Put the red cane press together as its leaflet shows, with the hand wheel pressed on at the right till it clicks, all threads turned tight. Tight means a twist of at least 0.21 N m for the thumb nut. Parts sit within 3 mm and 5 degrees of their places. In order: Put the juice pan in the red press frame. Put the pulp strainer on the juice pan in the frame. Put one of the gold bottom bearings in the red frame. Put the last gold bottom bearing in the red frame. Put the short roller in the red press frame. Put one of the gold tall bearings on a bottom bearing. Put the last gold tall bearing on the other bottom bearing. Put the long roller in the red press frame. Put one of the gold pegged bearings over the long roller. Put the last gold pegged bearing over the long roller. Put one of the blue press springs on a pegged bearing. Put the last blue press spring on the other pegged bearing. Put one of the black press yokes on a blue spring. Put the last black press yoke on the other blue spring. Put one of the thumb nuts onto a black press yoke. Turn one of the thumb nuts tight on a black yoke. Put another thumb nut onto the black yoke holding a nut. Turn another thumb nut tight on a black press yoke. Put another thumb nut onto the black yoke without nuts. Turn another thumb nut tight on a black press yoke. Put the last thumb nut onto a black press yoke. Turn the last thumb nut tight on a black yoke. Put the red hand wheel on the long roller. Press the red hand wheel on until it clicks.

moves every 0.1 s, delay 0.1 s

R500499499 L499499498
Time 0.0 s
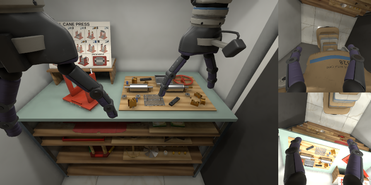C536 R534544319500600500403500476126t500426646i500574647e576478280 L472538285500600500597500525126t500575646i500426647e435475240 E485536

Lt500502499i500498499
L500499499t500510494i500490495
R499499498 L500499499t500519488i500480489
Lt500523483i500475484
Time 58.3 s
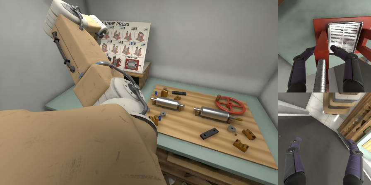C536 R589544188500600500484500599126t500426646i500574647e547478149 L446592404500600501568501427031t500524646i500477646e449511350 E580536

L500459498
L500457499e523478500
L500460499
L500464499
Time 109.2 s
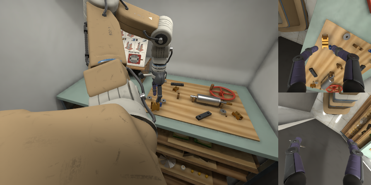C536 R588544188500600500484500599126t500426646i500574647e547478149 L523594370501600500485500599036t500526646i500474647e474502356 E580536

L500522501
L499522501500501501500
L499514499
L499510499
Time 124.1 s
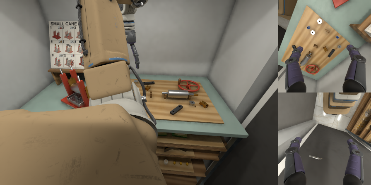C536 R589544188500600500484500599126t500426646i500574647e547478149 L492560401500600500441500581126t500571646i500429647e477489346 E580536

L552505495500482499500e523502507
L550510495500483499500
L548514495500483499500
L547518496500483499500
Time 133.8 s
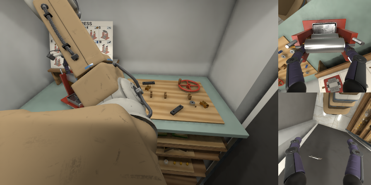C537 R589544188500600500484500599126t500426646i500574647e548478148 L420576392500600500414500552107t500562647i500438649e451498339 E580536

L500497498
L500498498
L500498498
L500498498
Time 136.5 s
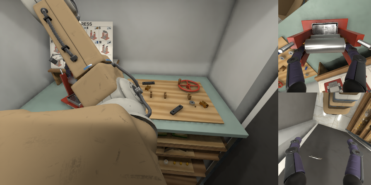C536 R589544188500600500484500599126t500426646i500574647e547478149 L420580393500600500414500552117t500567647i500433649e449500341 E580536

L499497499
L499488499t500503500
L499476499t500499499i500499498
L501463500t500488499i500507498
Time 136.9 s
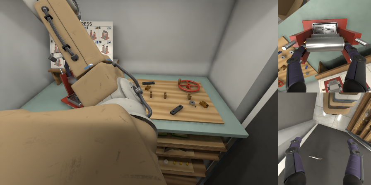C536 R589544188500600500484500599126t500426646i500574647e548478149 L420577393500600500414500552119t500569647i500433648e450499341 E580536

L504454503i500508499
L516461513t500490500i500510499
L530478524t500494500i500511500
L538491531i500511500
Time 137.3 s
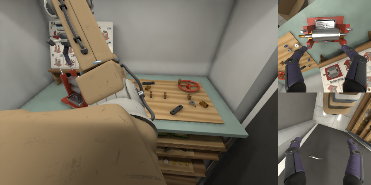C536 R589544188500600500484500599126t500426646i500574647e547478150 L425561397499600500414499552097t500556646i500442647e459495344 E580536

L539497533t500496500i500512500
L539500531t500495500i500512500
L541502529t500493500i500512500
L544506526t500492500i500512500
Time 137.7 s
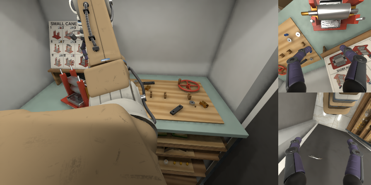C537 R589544188500600500484500599126t500426646i500574647e547478149 L442560411499600499414500552077t500550646i500456647e470500353 E580536

L545509522501499499500t500492500i500512500
L547512517t500492500i500512500
L547515512t500492500i500505500
L547518507t500489500i500505500
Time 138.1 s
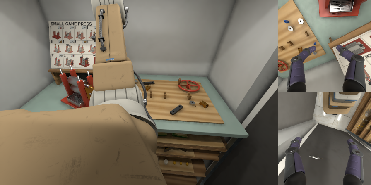C537 R589544188500600500484500599126t500426646i500574647e547478149 L460564420499600499414499551057t500542646i500468647e480504359 E580536

L547521504t500488500i500504500
L546522501t500498500i500506499
L546522498t500490497i500520494
L546523496t500498499i500503499
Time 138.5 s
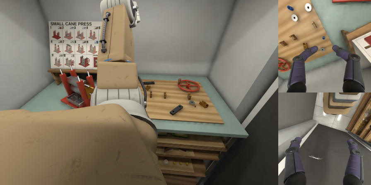C536 R588544188500600500484500599126t500426646i500574647e547478149 L481574422499600500414499551040t500530646i500474647e487505361 E580536

L545522496500500499500t500488498i500512497
L546524496t500500502i500490503
L545524496
L540524496
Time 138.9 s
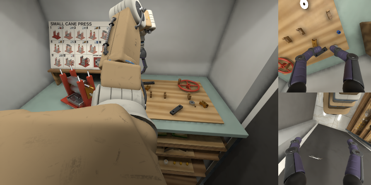C536 R588544188500600500484500599126t500426646i500574647e547478149 L504586421499600499414499551025t500523645i500481645e493508362 E580536

L532524497t500502500
L520523498
L509519499
L503511499
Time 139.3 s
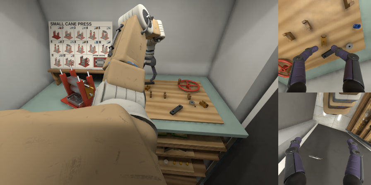C537 R588544188500600500484500599126t500426646i500574647e546478149 L516597420499600499414500551035t500526646i500474647e499514364 E580536

L500503499
hold
hold
L499511498
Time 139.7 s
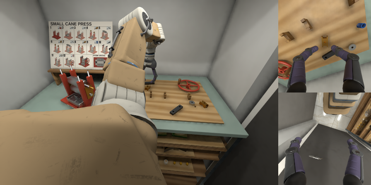C537 R588544188500600500484500599126t500426646i500574647e547478149 L516599420500600500414500551036t500526646i500474647e499515365 E580536

L499522498
L498521499
L498514499
L499509498
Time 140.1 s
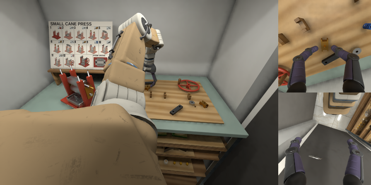C537 R588544188500600500484500599126t500426646i500574647e547478149 L516608420500600499414500551036t500526646i500474647e498519366 E580536

L499508498i500501500
L499506499t500496499i500507498
L499503499t500498500i500502500
Lt500494499i500509498
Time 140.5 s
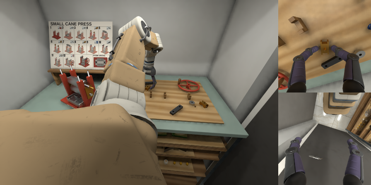C536 R588544188500600500484500599126t500426646i500574647e547478149 L516611420500600499414500551034t500526646i500475646e498522367 E580536

L499499498t500501501i500499501
Lt500500501
Lt500497501i500503501
Lt500495500
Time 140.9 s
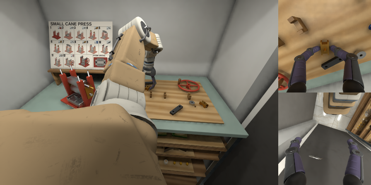C536 R588544188500600500484500599126t500426646i500574647e547478149 L516612420500600500414500551028t500524646i500479646e498522367 E580536

Lt500494500
Lt500495500i500505500
Lt500499499i500502499
Lt500493497i500511496
Lt500487495i500519492
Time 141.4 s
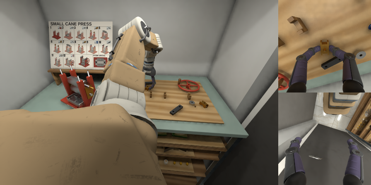C537 R588544188500600500484500599126t500426646i500574647e547478149 L516612420500600500414500551020t500519646i500482647e498522367 E580536

Lt500483493i500524489
hold
Li500524489
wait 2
L499493499
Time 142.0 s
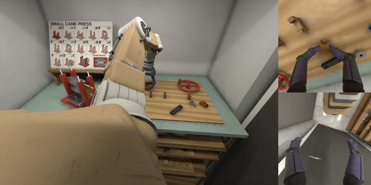C537 R588544188500600500484500599126t500426646i500574647e547478149 L516612420500600500414500551017t500517646i500484646e497522367 E580536

L499489499
L499483498
L499478498
L499473498
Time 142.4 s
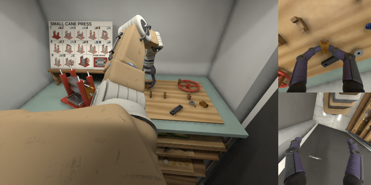C537 R588544188500600500484500599126t500426646i500574647e547478149 L516609420500600500414500551017t500517646i500484646e497520367 E580536

L499471498
L497474498
L497481498
L497490498
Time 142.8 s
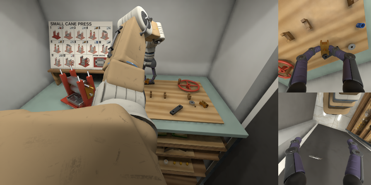C536 R588544188500600500484500599126t500426646i500574647e547478149 L516598420500600500414500551017t500517646i500484646e498514365 E580536

L499495498
L499498498
hold
hold
hold
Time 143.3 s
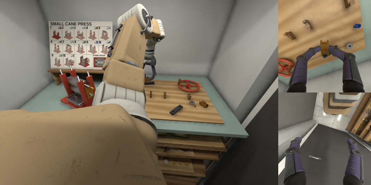C537 R588544188500600500484500599126t500426646i500574647e547478149 L515596420500600500414500551017t500517646i500484646e498513364 E580536

B496501500
B485504500
B473506501
B470507501
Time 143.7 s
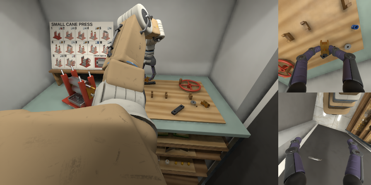C536 R588545188500600500484500599126t500426646i500574647e546478149 L515596420499600500414500551017t500517646i500484646e498513364 E580536

B479505500
hold
hold
hold
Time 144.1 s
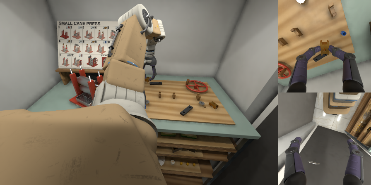C537 R589544188501600500484500599126t500426646i500574647e549478149 L517596420500600500414501551017t500517646i500484646e501513364 E580536

hold
hold
hold
hold
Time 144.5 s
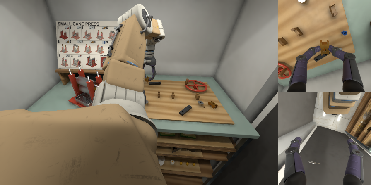C537 R588544188500600500484500599126t500426646i500574647e547478149 L515596420500600500414500551017t500517646i500484646e498513364 E580536

hold
hold
hold
L491488496
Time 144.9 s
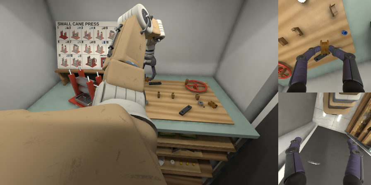C537 R588544188500600500484500599126t500426646i500574647e547478149 L515596420500600500414500551017t500517646i500484646e498513364 E580536

L481478493501499500500
L469473491
L460473490500500500500
L455474489
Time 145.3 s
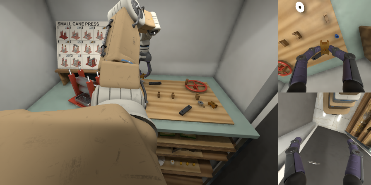C537 R588544188500600500484500599126t500426646i500574647e547478149 L506587418500600501413500550017t500517646i500484646e491508362 E580536

L455474490
L454474490
L455474490499501500500
L455475489
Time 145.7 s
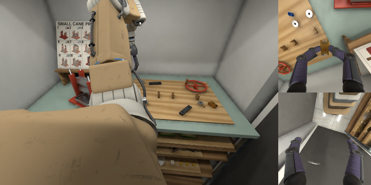C537 R588544188500600500484500599126t500426646i500574647e547478149 L489578415501600501414500550017t500517646i500484646e480501357 E580536

L454475490
L455477490
L455478490
L454480490
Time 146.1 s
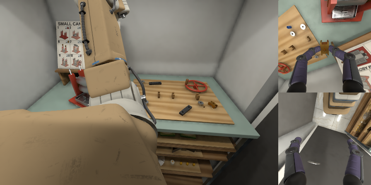C536 R588544188500600500484500599126t500426646i500574647e547478149 L470568411501600500414501551017t500517646i500484646e474496352 E580536

L452481490
L451484490
L451487490500501500500
L450491489
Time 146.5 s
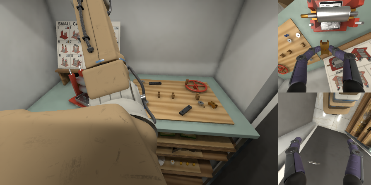C536 R589544188500600500484500599126t500426646i500574647e547478149 L447560407502600500414501551017t500517646i500484646e470495350 E580536

L451494489
L451497490
L452501490
L461511492
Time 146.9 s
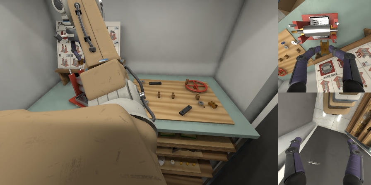C536 R589544188500600500484500599126t500426646i500574647e547478149 L429559403502600500415502552017t500517646i500484646e463500351 E580536

L474520494500500501500
L486522497
L495519498
L499510499
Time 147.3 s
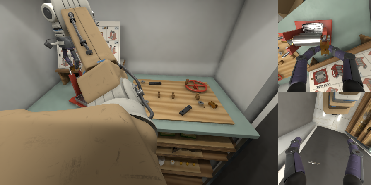C536 R589544188500600500484500599126t500426646i500574647e548478149 L416566401502600499415502552017t500517646i500484646e456506351 E580536

hold
hold
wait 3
L499499499
hold
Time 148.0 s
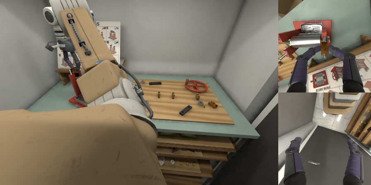C536 R589544188500600500484500599126t500426646i500574647e547478149 L416569401501600499415501552017t500517646i500484646e456507351 E580536

hold
hold
L500499498
L500500498
L500501499
